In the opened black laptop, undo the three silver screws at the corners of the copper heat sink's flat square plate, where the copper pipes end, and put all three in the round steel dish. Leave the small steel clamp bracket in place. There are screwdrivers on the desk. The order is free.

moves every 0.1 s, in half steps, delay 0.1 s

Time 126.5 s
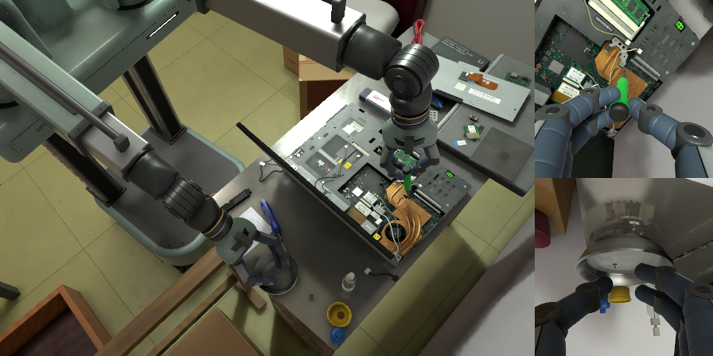C561 R486700303561571465549501587020t500481646i512518647m488518647e430647339 L554674345517598487598482497006t500511645i512489646m488487646e524614368

L510504501475350519500
L509504505472346521500
L508504507472344521500
L506504506472344521500
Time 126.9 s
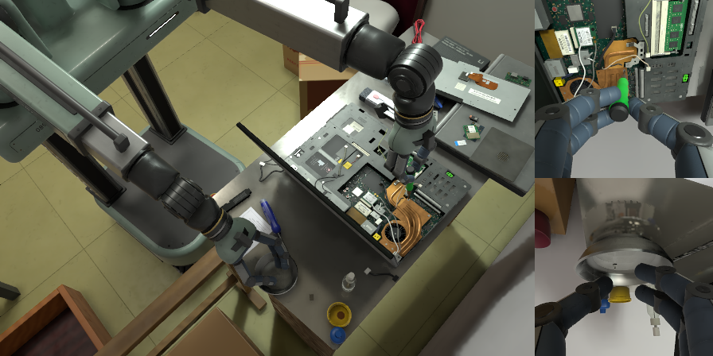C561 R486700303561571465549501587020t500481646i512518647m488518647e430647339 L555674345517598487567498574006t500511645i512489646m488486646e525614368

L504506508472344521500
L504506508472344521500
L501506509472344521500
L499506508472344521500
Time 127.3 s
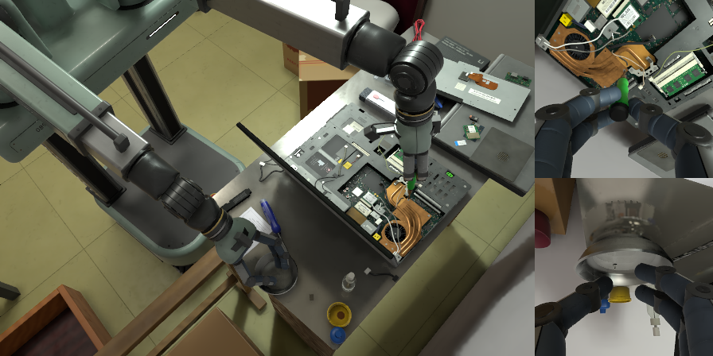C561 R486700303561571465549501587020t500481646i512518647m488518647e430647339 L555674347517598487486515598006t500511645i512489646m488486646e525614369

L498506508472344522500
L496508507472344522500
L494508506472344522500
L492508504474344521500
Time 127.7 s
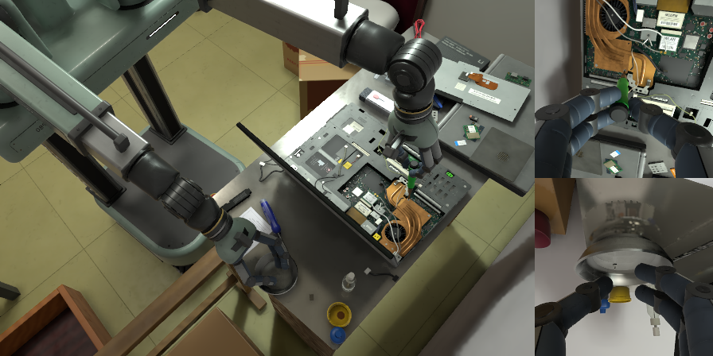C561 R486700303561571465549501587020t500481646i512518647m488518647e430647339 L555675348517598487410521538006t500511645i512489646m488486646e524614371

L491506501474344521500
L492506499474344521500
L492506498472344521500
L493506496472344521500
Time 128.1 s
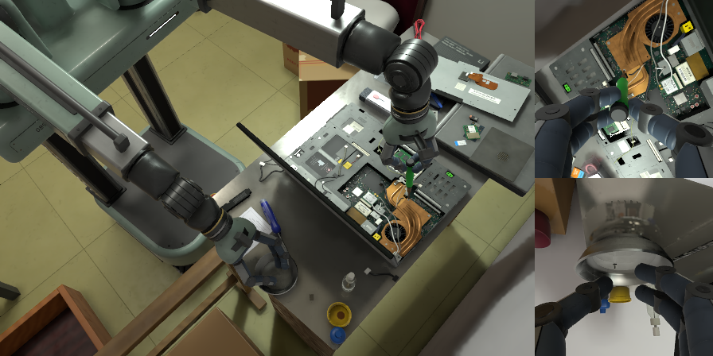C561 R486700303561571465549501587020t500481646i512518647m488518647e430647339 L553675348517598487408511462006t500511645i512489646m488486646e523615371

L494506494472344521500
L494506492472344521500
L496504492472344521500
L499504491472344521500
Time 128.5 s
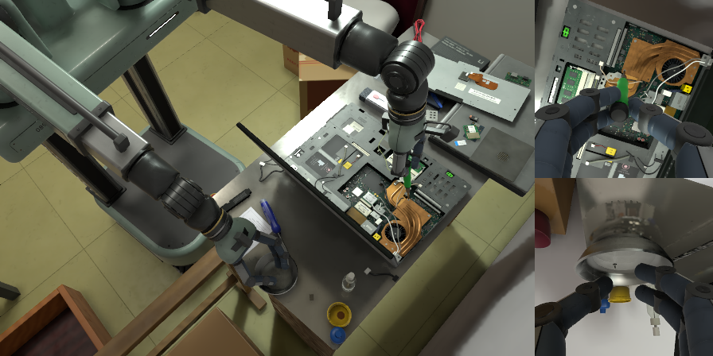C561 R486700303561571465549501587020t500481646i512518647m488518647e430647339 L552675347517598487470493405006t500511645i512489646m488487646e522615370

L501504490472344521500
L501504490474352521500
L502504492481392515500
hold
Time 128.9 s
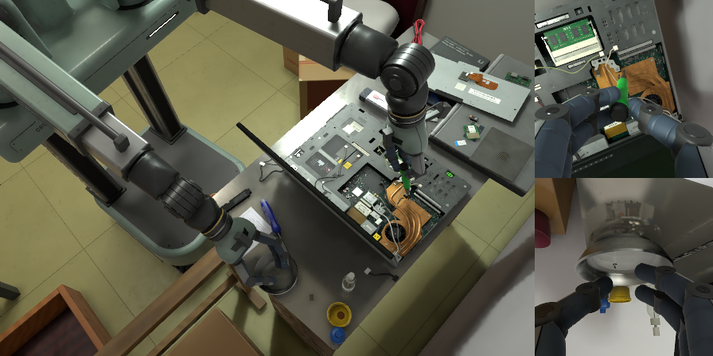C561 R486700303561571465549501587020t500481646i512518647m488518647e430647339 L552675346517598487550480415006t500511645i512489646m488487646e522614369

hold
hold
hold
hold
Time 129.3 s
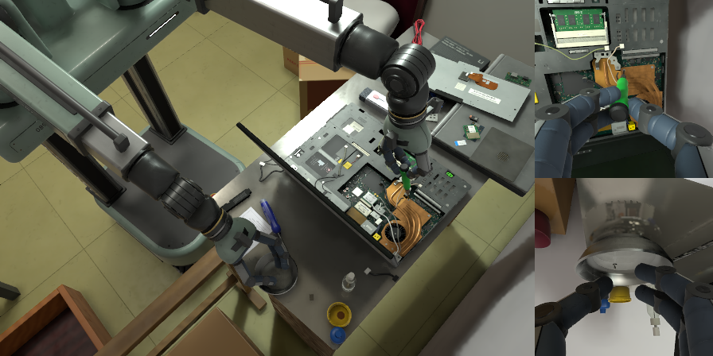C561 R486700303561571465549501587020t500481646i512518647m488518647e430647339 L552675345517598487558479421006t500511645i512489646m488486646e522614369

L499502502508536496500
L498500506513576492500
L498500508521616486500
L499500508524636483500
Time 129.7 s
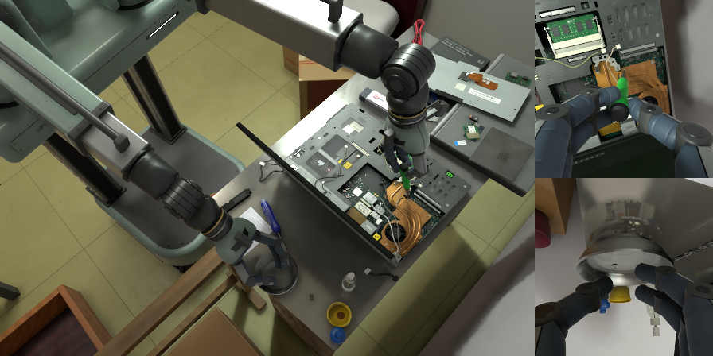C561 R486700303561571465549501587020t500481646i512518647m488518647e430647339 L552675346517598487529483406006t500511646i512489646m488487646e522614369

L501500509526648479500
L503500509526652479500
L504500508526654479500
L504500506528654479500
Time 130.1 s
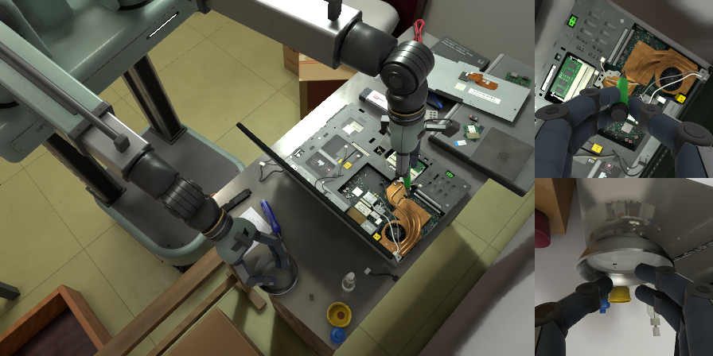C561 R486700303561571465549501587020t500481646i512518647m488518647e430647339 L553675347517598487446498416006t500511646i512489646m488487646e522614370

L507500504528654479500
L507498504528654479500
L510498503528654479500
L508498501528654479500
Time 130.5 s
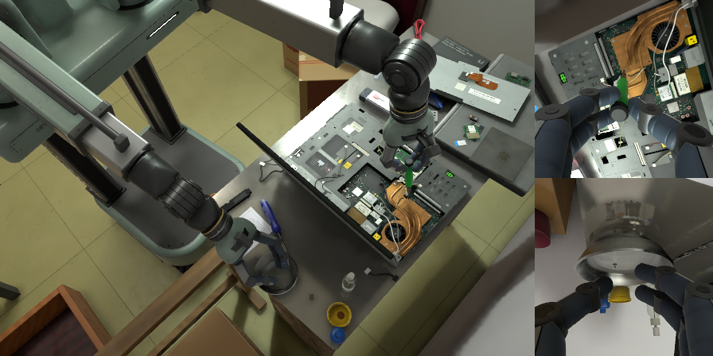C561 R486700303561571465549501587020t500481646i512518647m488518647e430647339 L554675348517598487402516488006t500511646i512489646m488487646e523614371

L509498499528654479500
L508498496528656479500
L506498494528656479500
L504498493528654479500
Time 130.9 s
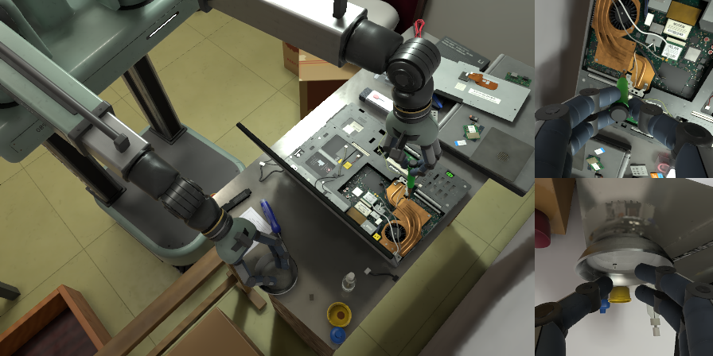C561 R486700303561571465549501587020t500481646i512518647m488518647e430647339 L555674348517598487431521570006t500511646i512489646m488487646e524614370

L502498492528654479500
L501498492528654479500
L499498491528654479500
L499498491528654479500
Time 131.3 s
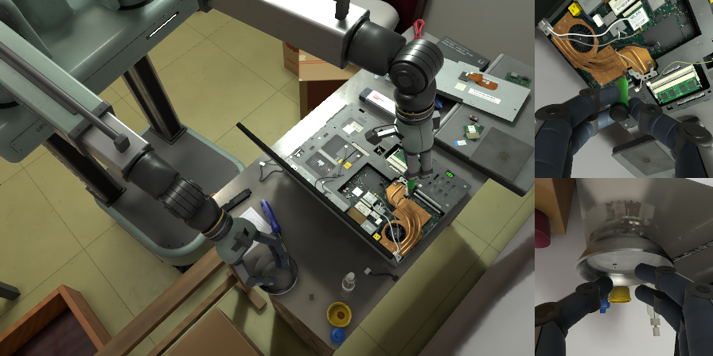C561 R486700303561571465549501587020t500481646i512518647m488518647e430647339 L555674346517598487512511599006t500511646i512489646m488487646e525614369

L496500492528654479500
L494500494528656479500
L493500496528656479500
L492500498528656479500
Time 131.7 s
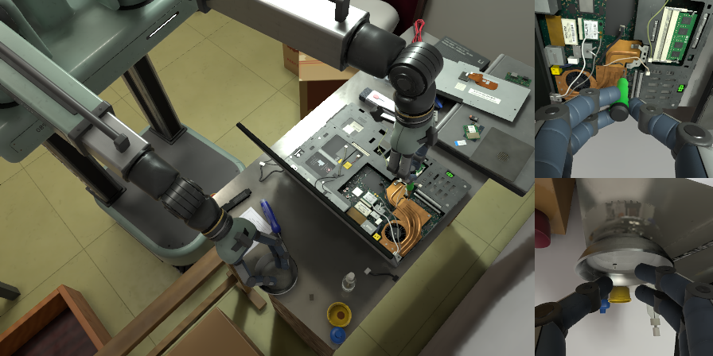C561 R486700303561571465549501587020t500481646i512518647m488518647e430647339 L554674345517598487584492554006t500511645i512489646m488487646e524614368

L492500498528654479500
L492502499525646481500
L494500500519606485500
hold
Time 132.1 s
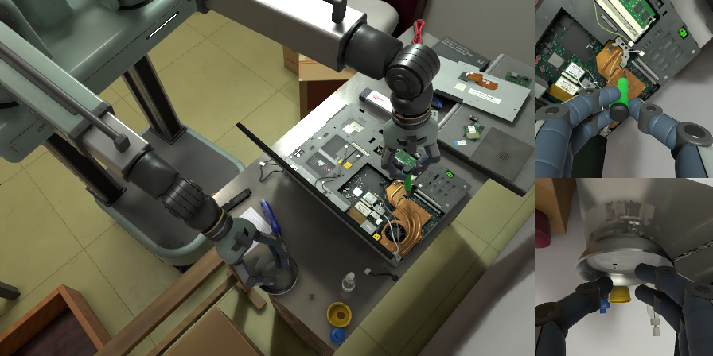C561 R486700303561571465549501587020t500481646i512518647m488518647e430647339 L553674345517598487595480474006t500511645i512489646m488487646e523614368

L498500499503522497500
L500500500
hold
hold
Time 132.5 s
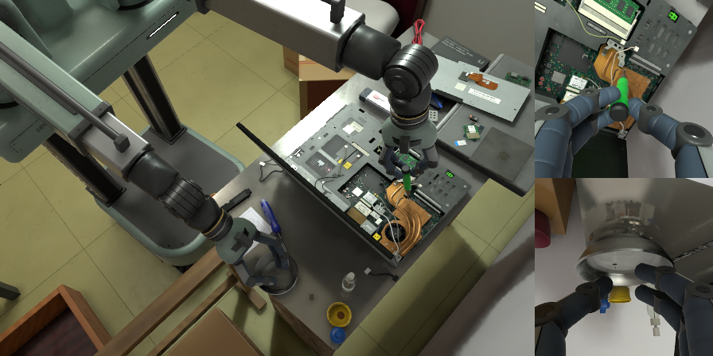C561 R486700303561571465549501587020t500481646i512518647m488518647e430647339 L553674345517598487591479465006t500511645i512489646m488487646e523614368

L503502499494462504500
L504504499486424510500
L507504498480384517500
L508504501475364519500
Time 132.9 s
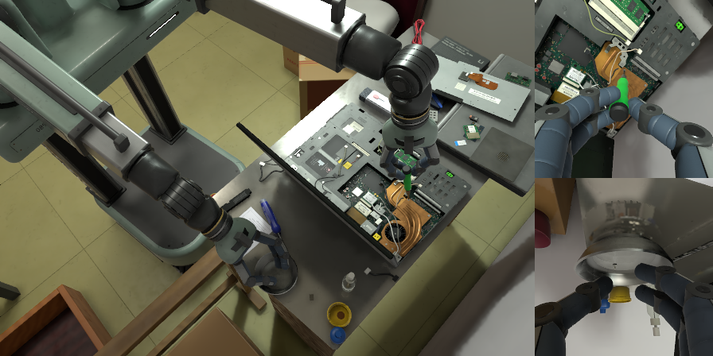C561 R486700303561571465549501587020t500481646i512518647m488518647e430647339 L554674345517598487598482498006t500511645i512489646m488487646e523614368

L510504501474352521500
L510504503474346521500
L509504505474344521500
L506504506472344521500
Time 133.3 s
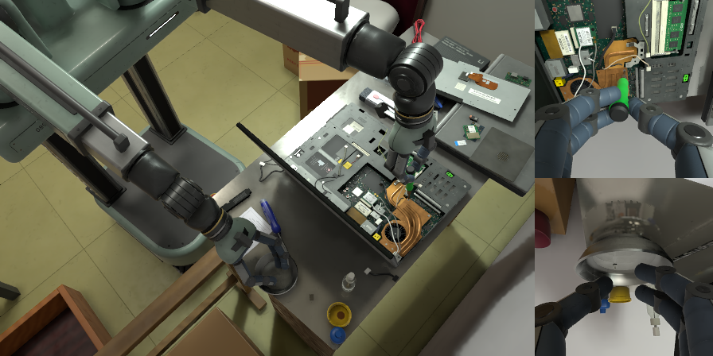C561 R486700303561571465549501587020t500481646i512518647m488518647e430647339 L555674345517598487567498574006t500511645i512489646m488486646e525614368

L504506508472344521500
L501506509472344521500
L501506509472344521500
L499506508472344521500
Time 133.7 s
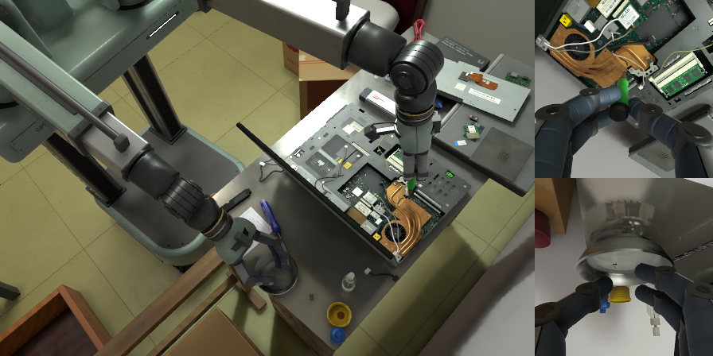C561 R486700303561571465549501587020t500481646i512518647m488518647e430647339 L555674347517598487486515598006t500511645i512489646m488486646e525614370

L498506508472344521500
L496508507472342522500
L494508504472342522500
L492508504472344522500
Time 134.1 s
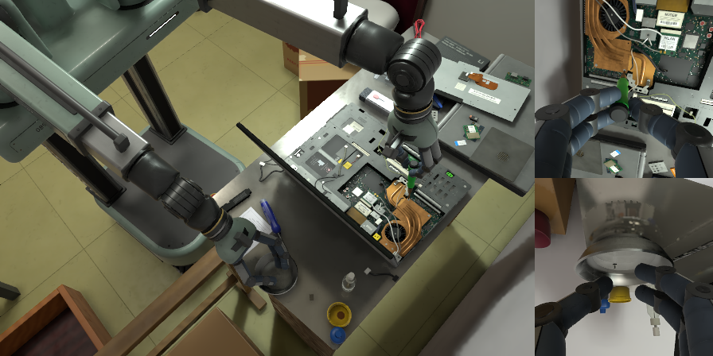C561 R486700303561571465549501587020t500481646i512518647m488518647e430647339 L555675348517598487415522548006t500511645i512489646m488486646e524614371

L491508501474344521500
L492506499474344521500
L492506498472344521500
L493506496472344521500
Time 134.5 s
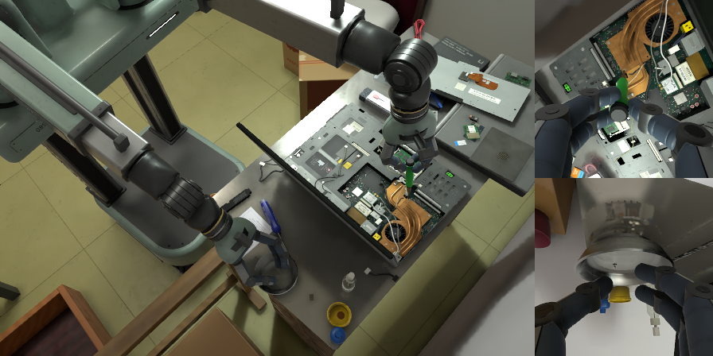C561 R486700303561571465549501587020t500481646i512518647m488518647e430647339 L553675348517598487408511462006t500511645i512489646m488486646e523615371

L494506494472344521500
L494506492472344522500
L497504491472344521500
L499504489472344521500
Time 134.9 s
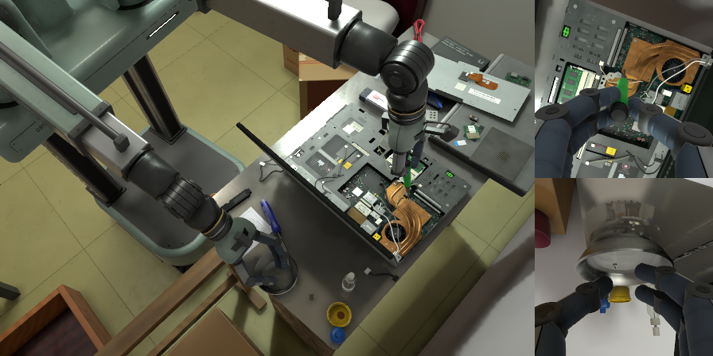C561 R486700303561571465549501587020t500481646i512518647m488518647e430647339 L552675347517598487470493405006t500511645i512489646m488486646e522615370

L501504490472344521500
L501504490474352521500
L502504492481392515500
hold
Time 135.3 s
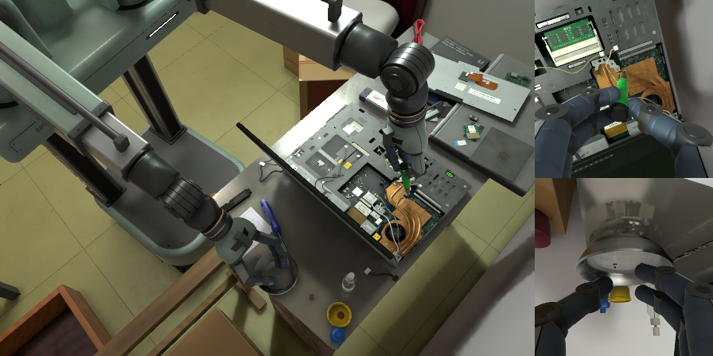C561 R486700303561571465549501587020t500481646i512518647m488518647e430647339 L552675346517598487550480416006t500511645i512489646m488486646e522614369

hold
hold
hold
hold
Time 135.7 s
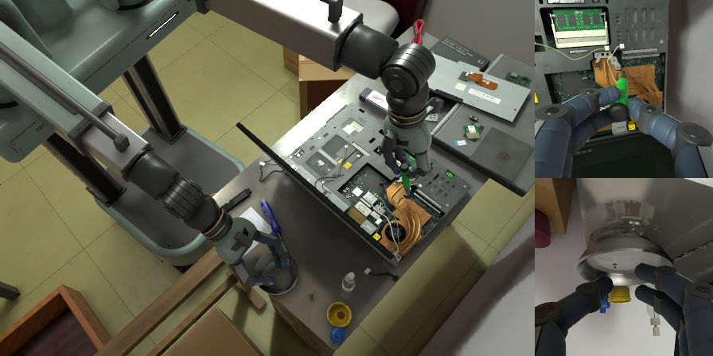C561 R486700303561571465549501587020t500481646i512518647m488518647e430647339 L552675345517598487558479421006t500511645i512489646m488486646e522614369

L499502502508536496500
L498500506513576492500
L498500508521614486500
L499500508524636483500
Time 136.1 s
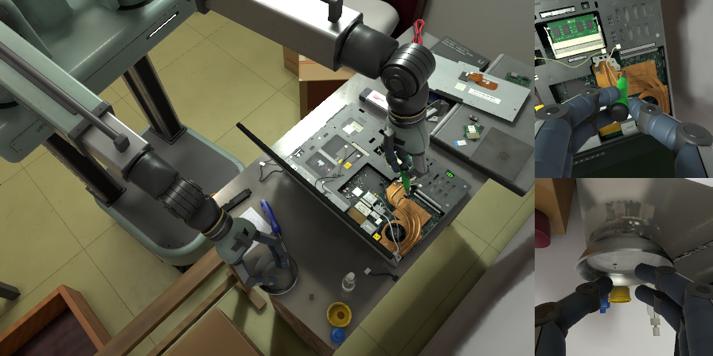C561 R486700303561571465549501587020t500481646i512518647m488518647e430647339 L552675346517598487529483406006t500511645i512489646m488487646e522614369

L501500509526648479500
L502500507526654479500
L504500508526654479500
L504500506528654479500
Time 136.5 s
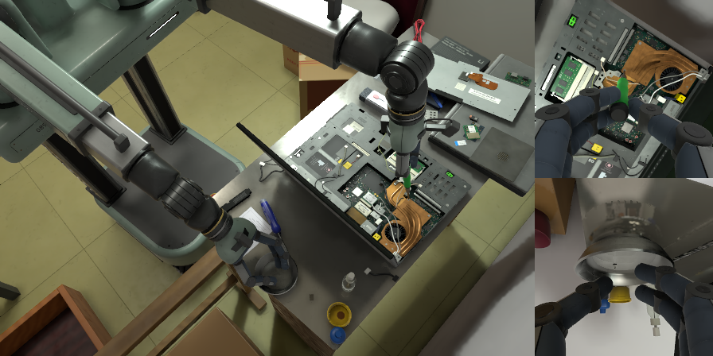C561 R486700303561571465549501587020t500481646i512518647m488518647e430647339 L552675347517598487446498416006t500511646i512489646m488487646e522614370

L507498504528654479500
L507498504528654479500
L510498503528654479500
L508498501528654479500t500487493i500509496m500511496
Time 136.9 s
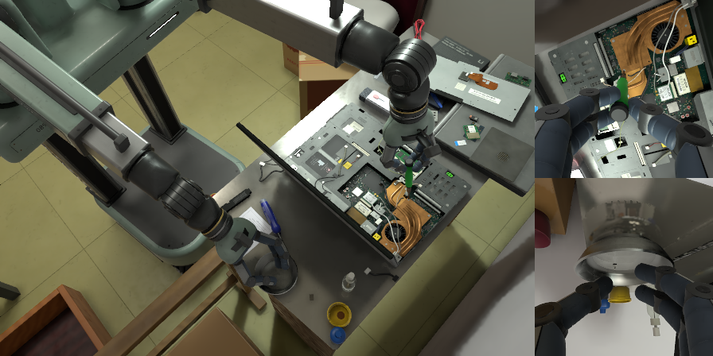C561 R486700303561571465549501587020t500481646i512518647m488518647e430647339 L554675348517598487402516488006t500511646i512489646m488487646e523614371

L509498499528654479500
L508498496528656479500t500487494
L506498494528656479500
L504498493528654479500
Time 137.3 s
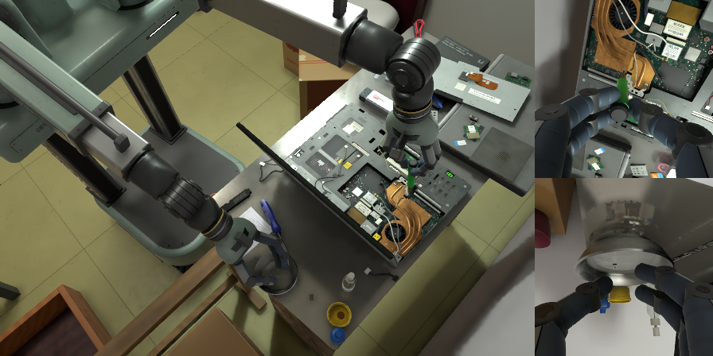C561 R486700303561571465549501587020t500481646i512518647m488518647e430647339 L555674348517598487431521570006t500511645i512488646m488487646e524614370

L502498492528654479500
L501498492528654479500
L499498491528654479500t500485493i500511496m500512496
L497498491528654479500
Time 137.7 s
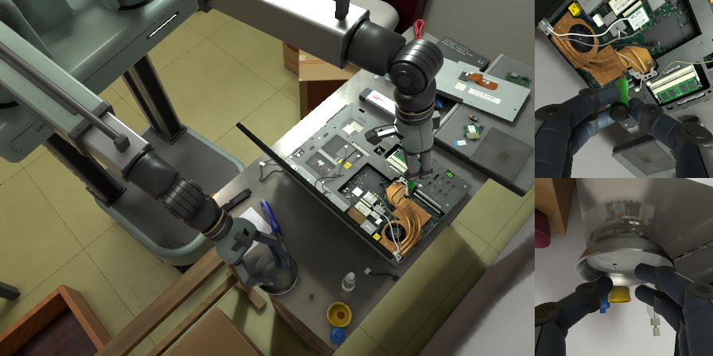C561 R486700303561571465549501587020t500481646i512518647m488518647e430647339 L555674346517598487512511599006t500511645i512488646m488487646e525614369

L496498492528654479500t500484493
L494500494528656479500m500512495
L493500496528656479500
L492500498528654479500
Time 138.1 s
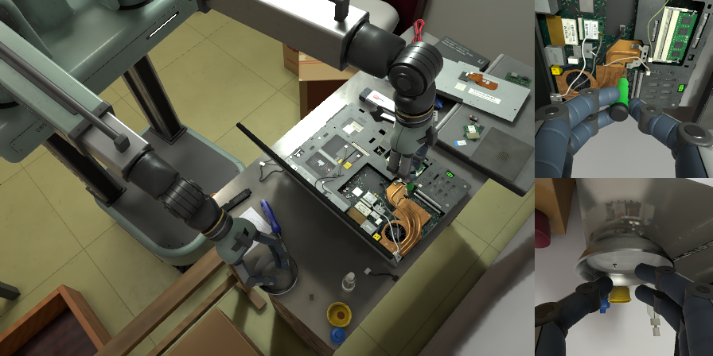C561 R486700303561571465549501587020t500481646i512518647m488518647e430647339 L554674345517598487584493553006t500511645i512488646m488487646e524614368

L492500499528654479500
L492500499525646481500
L494500500519606485500
hold
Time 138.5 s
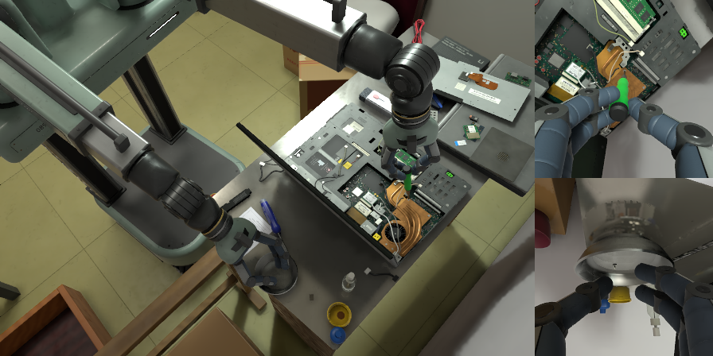C561 R486700303561571465549501587020t500481646i512518647m488518647e430647339 L553674345517598487595480474006t500511645i512488646m488487646e523614368

L500500500503522497500
hold
L500500500500502500500
hold
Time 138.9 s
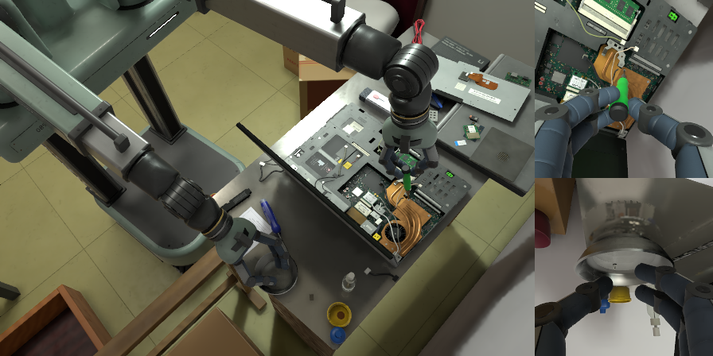C561 R486700303561571465549501587020t500481646i512518647m488518647e430647339 L553674345517598487591480465006t500511645i512488646m488487646e523614368

L500500500497480503500
L504504499491444508500
L506504500484404512500
L508504501478374516500
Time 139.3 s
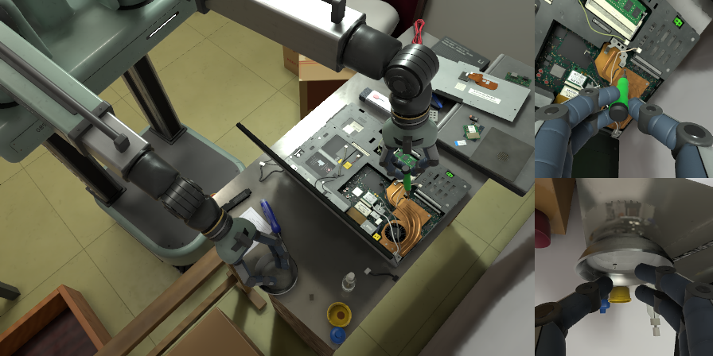C561 R486700303561571465549501587020t500481646i512518647m488518647e430647339 L553674345517598487598482489006t500511645i512488646m488486646e523614368

L508504501475356519500
L510504503472348521500
L509504505472346521500
L508504507472344521500
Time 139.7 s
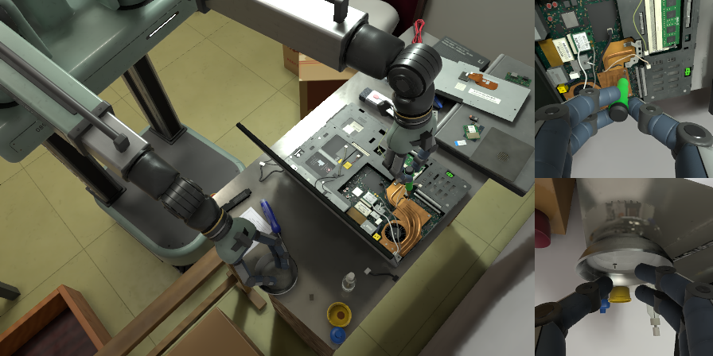C561 R486700303561571465549501587020t500481646i512518647m488518647e430647339 L555674345517598487575496566006t500511645i512489646m488486646e524614368

L506504506472344521500
L504506508472344521500
L502506507472344521500
L499506508472344521500
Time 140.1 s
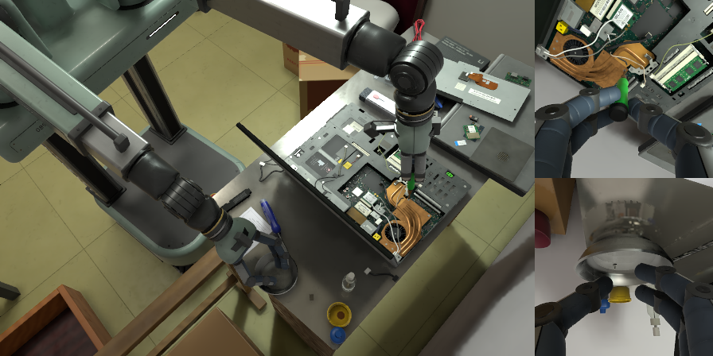C561 R486700303561571465549501587020t500481646i512518647m488518647e430647339 L555674346517598487497514599006t500511645i512489646m488486646e525614369

L498506508472344522500
L498508508472344522500
L496508507472344522500
L494508506474344521500
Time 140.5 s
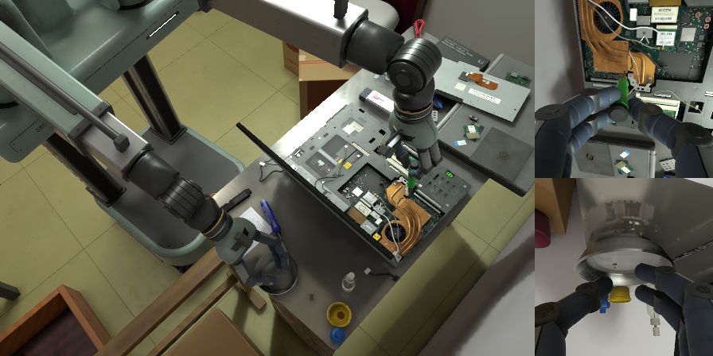C561 R486700304561571465549501587020t500481646i512518647m488518647e430647339 L555675348517598487415522548006t500511645i512489646m488486646e524614371

L492508504474344521500
L492506499474344521500
L492506498472344522500
L491506495472344522500t500485493m500514495
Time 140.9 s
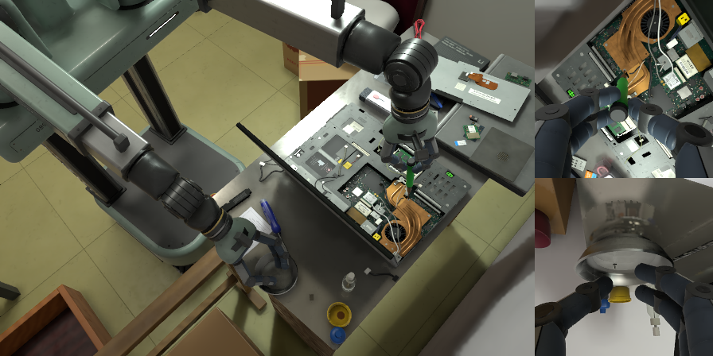C561 R486700303561571465549501587020t500481646i512518647m488518647e430647339 L554675348517598487405513473006t500511645i512489646m488486646e523614371

L493506496472344521500
L494506494472344521500
L496504492472344521500
L497504491472344521500
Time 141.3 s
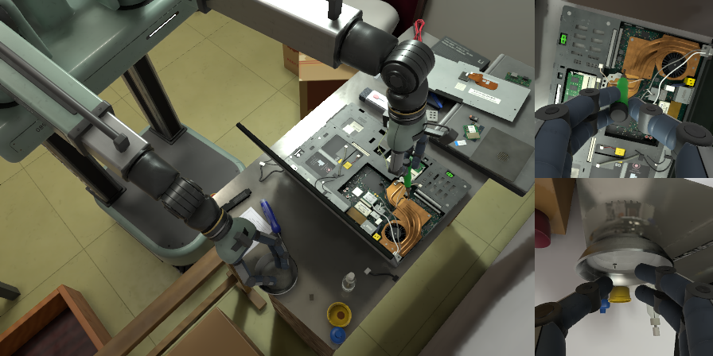C561 R486700303561571465549501587020t500481646i512518647m488518647e430647339 L552675347517598487460495409006t500511645i512489646m488486646e522615370

L499504489472344521500
L501504490472344521500
L502504492477370518500
L502504494486416512500
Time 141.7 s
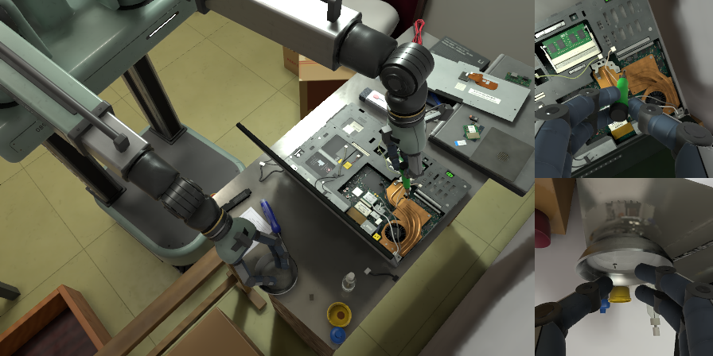C561 R486700303561571465549501587020t500481646i512518647m488518647e430647339 L552675346517598487543481412006t500511645i512489646m488486646e522614369

hold
hold
hold
hold
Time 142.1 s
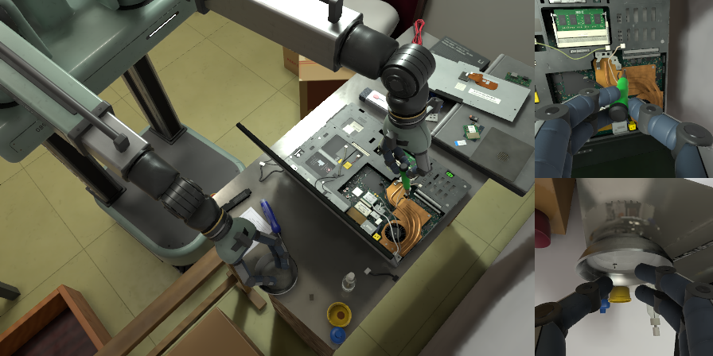C561 R486700303561571465549501587020t500481646i512518647m488518647e430647339 L552675346517598487558480421006t500511645i512489646m488486646e522614368

L501502503506536496500
L499500504514576490500
L499500508519616485500
L499500508524638483500
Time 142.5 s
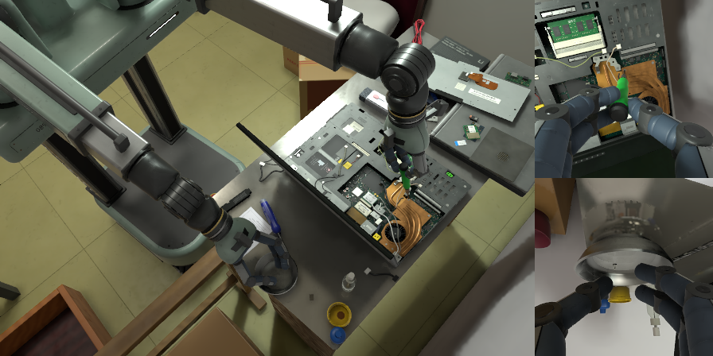C561 R486700303561571465549501587020t500481646i512518647m488518647e430647339 L552675346517598487529483406006t500511645i512489646m488486646e522614369

L501500509525650481500
L502500507526654479500
L504500508526654479500
L504500506528654479500
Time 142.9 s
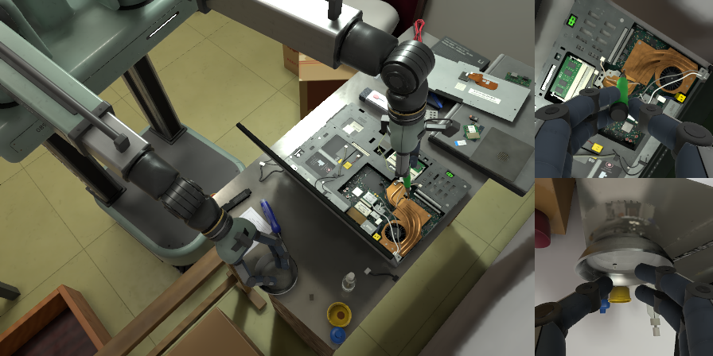C561 R486700303561571465549501587020t500481646i512518647m488518647e430647339 L552675347517598487446498416006t500511645i512489646m488486646e522614370

L507498504528654479500
L508498502528654479500
L510498503528654479500
L508498501528654479500
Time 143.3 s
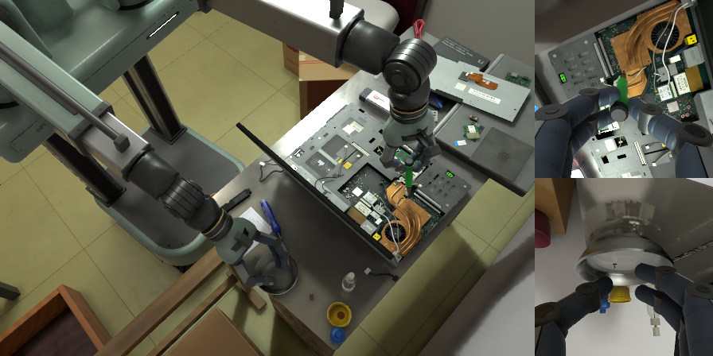C561 R486700303561571465549501587020t500481646i512518647m488518647e430647339 L554675348517598487402516488006t500511645i512488646m488487646e523614371

L509498499528654479500
L508498496527654481500
L506498494527654481500
L504498493528654479500
